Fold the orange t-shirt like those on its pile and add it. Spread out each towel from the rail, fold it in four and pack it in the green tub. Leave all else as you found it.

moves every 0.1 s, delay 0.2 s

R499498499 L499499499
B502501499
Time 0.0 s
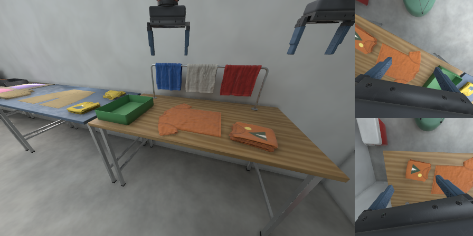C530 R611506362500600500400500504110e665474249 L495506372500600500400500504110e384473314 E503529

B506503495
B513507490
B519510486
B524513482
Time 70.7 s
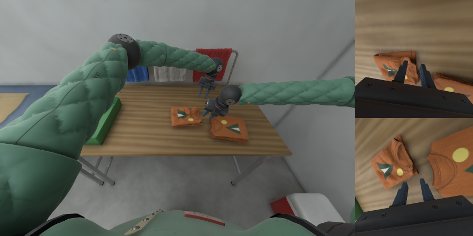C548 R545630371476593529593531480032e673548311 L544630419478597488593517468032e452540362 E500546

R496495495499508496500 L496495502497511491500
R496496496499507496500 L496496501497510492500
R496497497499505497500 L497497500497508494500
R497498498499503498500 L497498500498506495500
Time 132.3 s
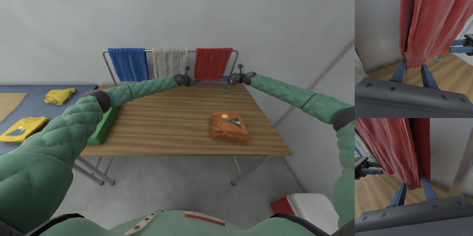C548 R587622472432534565569500572041e665583316 L540625471565534568572500431039e406591353 E500546

R497498501 L501500500
R496498501500500500500 L502500500
R497499500500500500493 L502500499500500500493
R498498499500500500493
R499497499500500500493 L500498498500500500493
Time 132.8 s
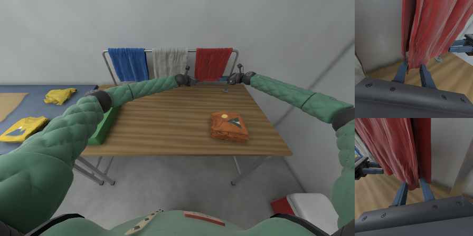C548 R586623472432535565569499572034e664583317 L540625472565534568572500431032e407591354 E500546

R499497499500500500493
R498498499500500500493 L499499498500500500493
R498498499500500500493
R499498499500500500494 L499499498500500500496
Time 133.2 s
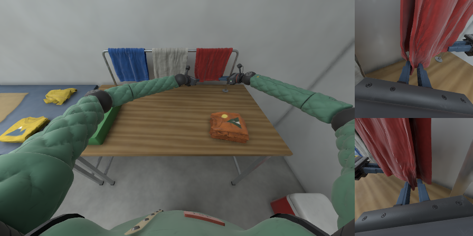C548 R586623472432534565569500572020e664583317 L541625472565534568572500431018e407591354 E500546

R499497499500500500495
L500498498500500500497
R499497499500500499497
R499498499
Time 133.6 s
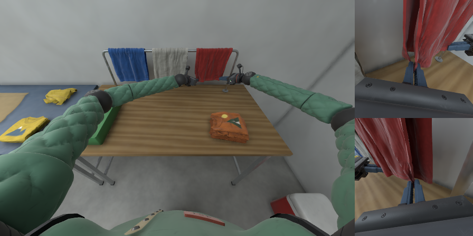C548 R586623472432534565569500572007e664583317 L541626472565534568572500431005e407591354 E500546

hold
hold
L500499498500500500504
R499497498500500500504
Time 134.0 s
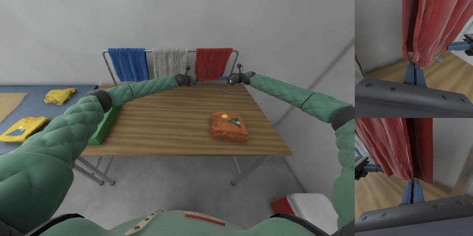C548 R586623472432535565569500573005e664582317 L541625472565534568572500431003e408591354 E500546

hold
hold
R499498494499500500500 L499497493499500499500
R499498487498500500500 L499496485497500499500
